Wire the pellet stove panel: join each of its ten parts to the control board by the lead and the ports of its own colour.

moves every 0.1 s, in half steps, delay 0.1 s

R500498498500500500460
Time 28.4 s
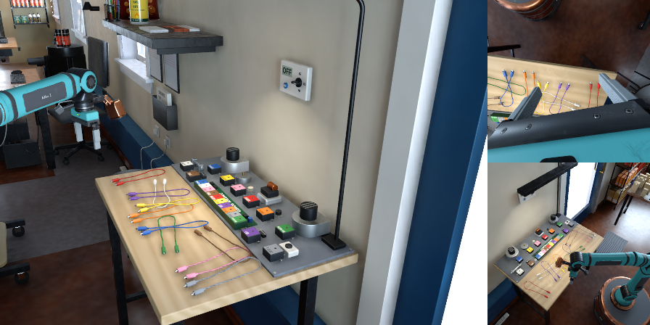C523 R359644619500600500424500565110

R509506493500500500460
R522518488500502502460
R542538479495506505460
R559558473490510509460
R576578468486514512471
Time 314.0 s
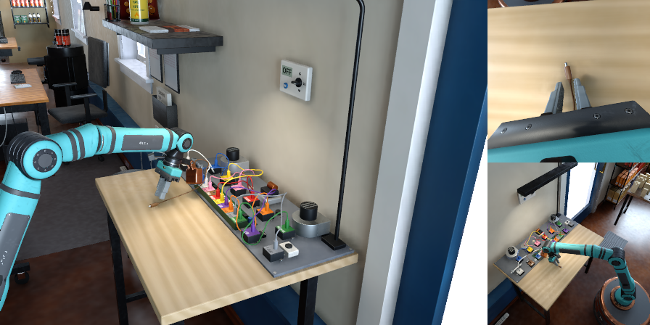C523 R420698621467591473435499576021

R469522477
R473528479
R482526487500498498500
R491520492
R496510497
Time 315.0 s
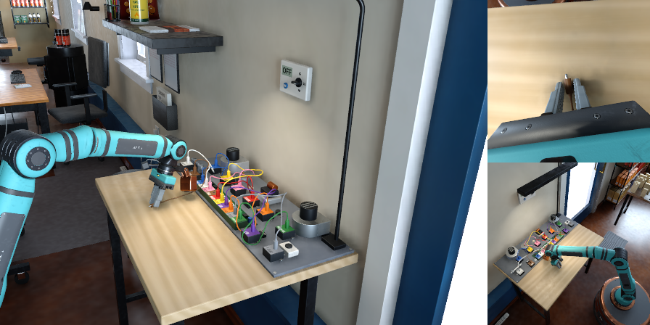C523 R415704617469591472434501575013

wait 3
R502476502
R507452507502500498500
R520420514507502493500
R532396515515504484500
R546376516523508473500
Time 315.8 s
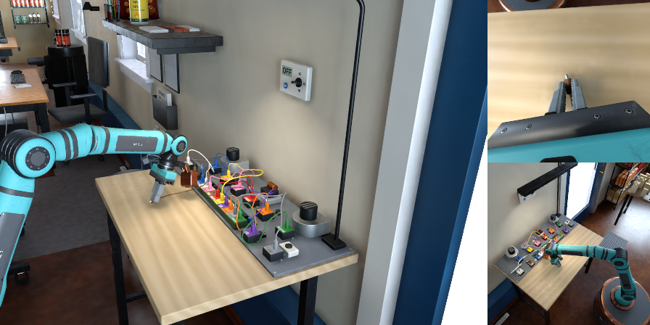C523 R416700618469591472434500575012

R556362516530512465500
R565354513533514459500
R569354514534512455500
R573356512534512453500
R577358515532512453500
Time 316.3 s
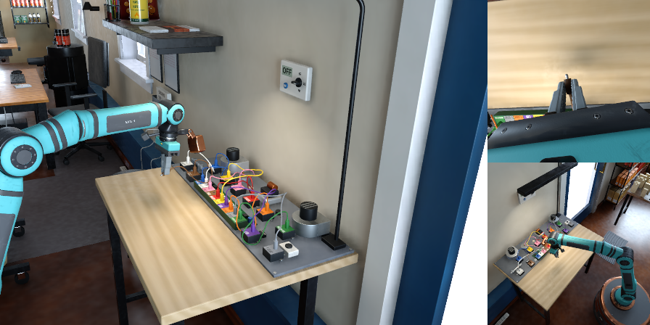C523 R427673622489599492440500580012

R586364517532514453500
R596374522530514452500
R611390529531514450500
R624410537531512450500
R637444543529512448500
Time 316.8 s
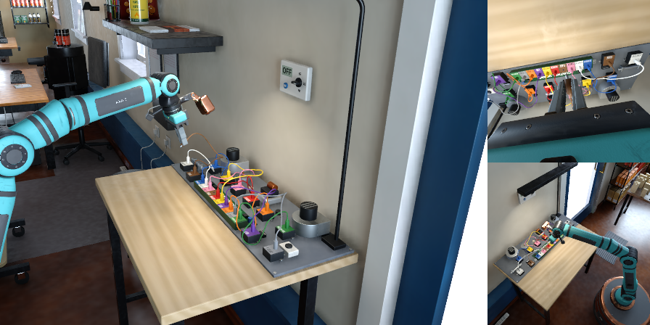C523 R448641626527595516449500586012

R644480549527512448500
R638526550527514448500
R626562546525514447500
R596600532525512447500
R565622521523508449500
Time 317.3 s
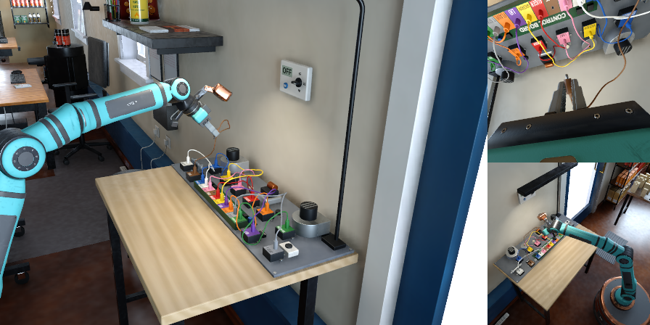C523 R478639636562573528458500591012

R525620506519504457500
R498608498516500464500
R474600487513498474500
R453600478510498479500
R442594470
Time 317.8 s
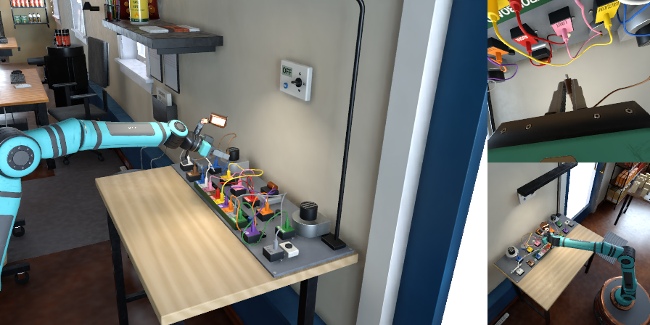C523 R485662637582546534462500593012

R439582467
R450558471500500498500
R465538480
R482520489
hold
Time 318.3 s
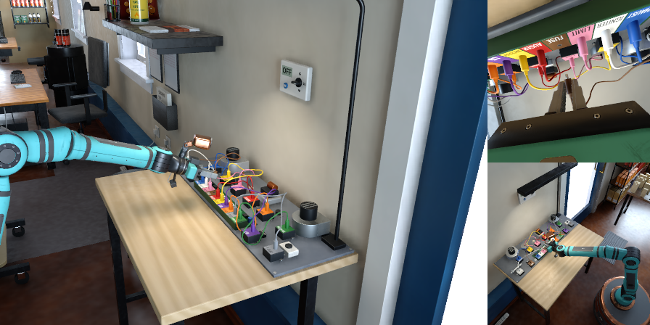C523 R474679632584540535461500592012

R496500497
hold
hold
hold
hold
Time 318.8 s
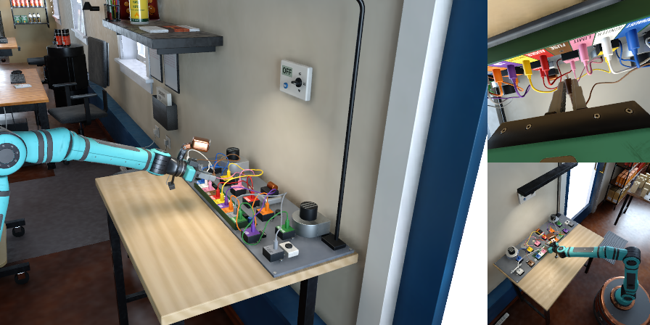C523 R473680631584541535462500592012

hold
hold
R498512500
R498528500500498500500
R498542500
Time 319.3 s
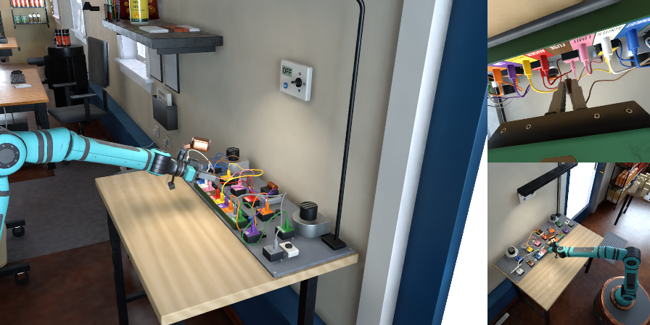C523 R473681631584540535462500592012

R498542498
R496536497
R498528498
R498520498
R498514498
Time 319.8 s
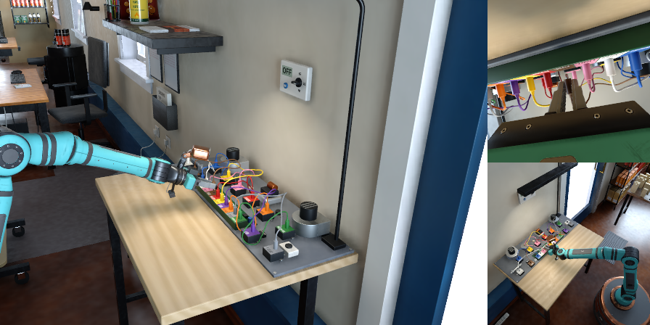C523 R473689631584541536461500592012

R498510498
R498508500
R498506500
hold
hold
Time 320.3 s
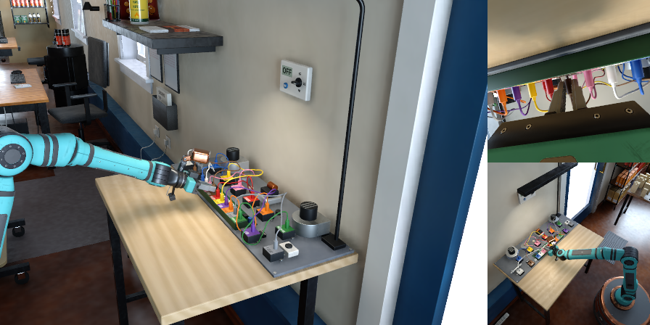C523 R473692631584540536461500592012

hold
R500506500
R500512500
R502518500
R502520500
hold
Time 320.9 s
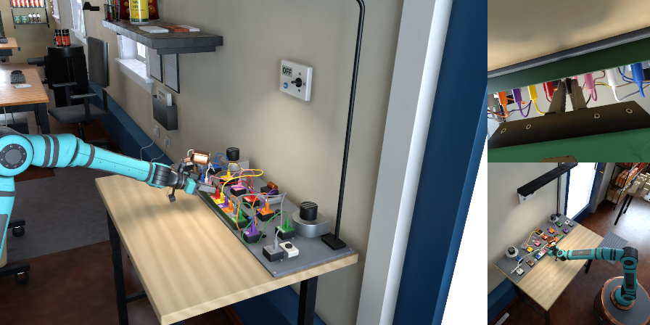C523 R473693631584540536461500592012

R500510500
R500504500500500502500
R498496500
R498494500
hold
hold
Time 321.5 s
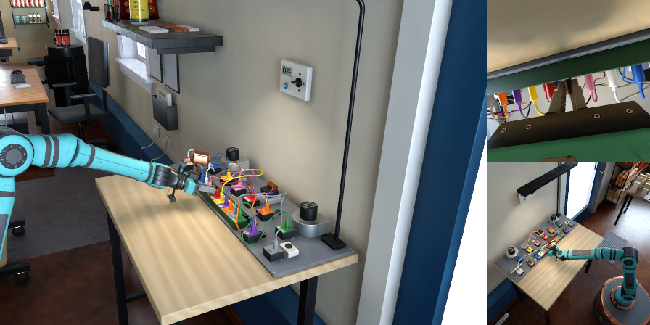C523 R473693631584540536461500592012

hold
R498494500500500500510
R498494500500500500508
hold
R498496498
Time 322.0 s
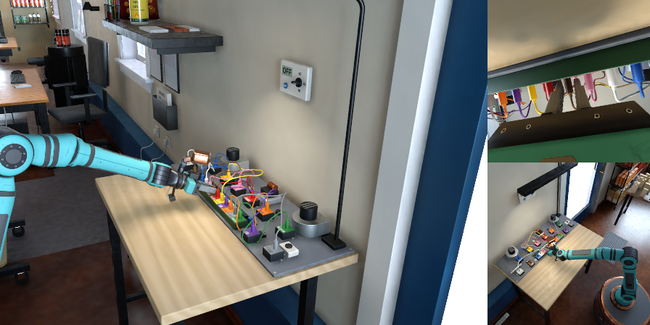C523 R473693631584541535461500592020

R493488495
R480472488
R468454483500500502500
R459440479499500508500
R462438475493500515500
